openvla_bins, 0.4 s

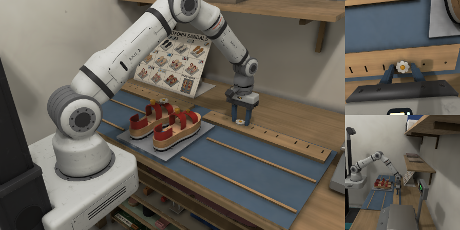R 266 21 1190, 3 88 48, -76 -29 58, 46. Base. Camera 1390, -3 -88 -48

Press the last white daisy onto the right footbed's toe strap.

128 129 128 128 128 128 8 128 128 128
